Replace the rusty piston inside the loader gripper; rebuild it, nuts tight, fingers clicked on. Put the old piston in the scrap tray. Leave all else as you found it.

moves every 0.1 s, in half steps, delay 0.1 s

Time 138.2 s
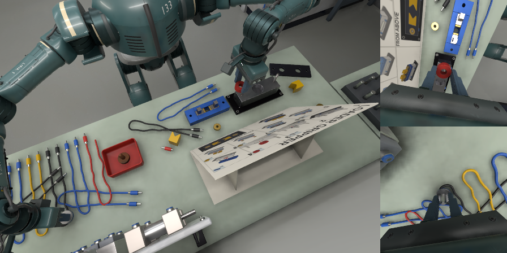C566 R396660245500600500400500495018e361607312 L536631344500600500459500591034e582592400

hold
hold
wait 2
R500478500
R500456500
R500436500
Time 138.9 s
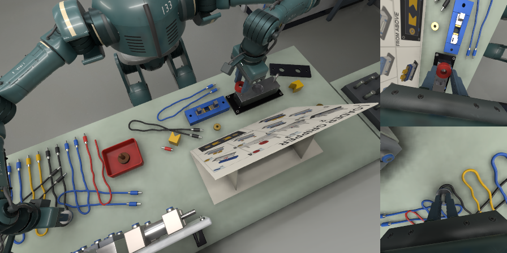C566 R396659245500600500400500495012e361606312 L536631344500600500459500591034e582592400

R503430504502502502500
R520434518502512502500
R540448536500522500500
R560470553500532500500e493484506
R568488559502536500500
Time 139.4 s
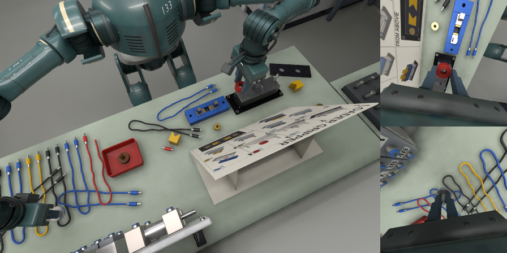C566 R400643249500600500400500503012e362601312 L536631344500600500459500591034e582592400

R575498564502538500500
R575498564502540498500
R575498564502540498500
R575498564502540500500
R575500566502540500500
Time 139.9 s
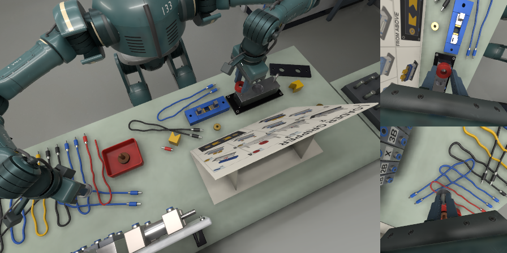C566 R419641264500600500407500536012e362600312 L536631344500600500459500591034e582592400

R575498564500540500500
R575498564500540500500
R575498564502540500500
R575498564502540498500
R575498564502540498500e547488480
